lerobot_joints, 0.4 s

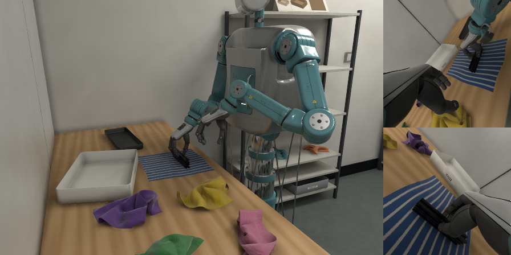R joints 9 13 -45 110 -14 -78 47, 384 -71 43, 0 1 -100, 100 1 0, 15, tips 14 32 124, 20 61 125, 4 62 125. L joints 13 42 -37 141 23 -81 29, 333 141 162, 0 0 -100, -87 50 0, 41, tips 15 -19 124, 21 -75 125, 4 -75 125. Torso joints 377. Base. Camera 800 1097 532, -36 -89 -29, -92 38 -2
{"right_j1.pos": 8.6, "right_j2.pos": 13.5, "right_j3.pos": -44.7, "right_j4.pos": 110.4, "right_j5.pos": -13.7, "right_j6.pos": -77.7, "right_j7.pos": 47.1, "right_grip.pos": 15, "right_thumb_x.pos": 14.5, "right_thumb_y.pos": 31.5, "right_thumb_z.pos": 124.1, "right_index_x.pos": 20.4, "right_index_y.pos": 60.8, "right_index_z.pos": 125.2, "right_middle_x.pos": 3.7, "right_middle_y.pos": 61.8, "right_middle_z.pos": 125.3, "left_j1.pos": 12.9, "left_j2.pos": 41.5, "left_j3.pos": -37.4, "left_j4.pos": 141.3, "left_j5.pos": 23.4, "left_j6.pos": -81.4, "left_j7.pos": 28.7, "left_grip.pos": 42, "left_thumb_x.pos": 15.3, "left_thumb_y.pos": -18.8, "left_thumb_z.pos": 123.9, "left_index_x.pos": 21.0, "left_index_y.pos": -74.5, "left_index_z.pos": 125.0, "left_middle_x.pos": 4.4, "left_middle_y.pos": -74.7, "left_middle_z.pos": 124.8, "t1.pos": 376.5, "forward.pos": 0.0, "left.pos": 0.0, "turn_left.pos": 0.0}

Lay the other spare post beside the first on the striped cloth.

{"right_j1.pos": 8.6, "right_j2.pos": 13.5, "right_j3.pos": -44.7, "right_j4.pos": 110.5, "right_j5.pos": -13.6, "right_j6.pos": -77.8, "right_j7.pos": 47.1, "right_grip.pos": 18, "right_thumb_x.pos": 14.6, "right_thumb_y.pos": 30.1, "right_thumb_z.pos": 124.2, "right_index_x.pos": 20.5, "right_index_y.pos": 62.7, "right_index_z.pos": 125.4, "right_middle_x.pos": 3.6, "right_middle_y.pos": 63.5, "right_middle_z.pos": 125.4, "left_j1.pos": 12.9, "left_j2.pos": 41.5, "left_j3.pos": -37.4, "left_j4.pos": 141.3, "left_j5.pos": 23.4, "left_j6.pos": -81.4, "left_j7.pos": 28.7, "left_grip.pos": 43, "left_thumb_x.pos": 15.3, "left_thumb_y.pos": -18.8, "left_thumb_z.pos": 123.8, "left_index_x.pos": 21.0, "left_index_y.pos": -74.6, "left_index_z.pos": 125.0, "left_middle_x.pos": 4.4, "left_middle_y.pos": -74.8, "left_middle_z.pos": 124.8, "t1.pos": 376.6, "forward.pos": -0.1, "left.pos": 0.1, "turn_left.pos": 0.0}
